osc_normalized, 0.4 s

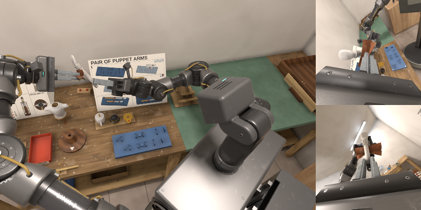R 572 25 454, 38 78 50, 82 -4 -57, 14. L 604 76 495, -34 -83 -44, -47 55 -69, 2. Base. Camera 49 292 1047, 38 -47 -80, -73 -68 5

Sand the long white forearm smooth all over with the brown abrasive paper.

[0.000, 0.000, 0.000, 0.000, 0.000, 0.000, 1.00, -0.002, -0.010, -0.006, 0.000, 0.000, 0.000, 0.90, 0.000, 0.000, 0.000]
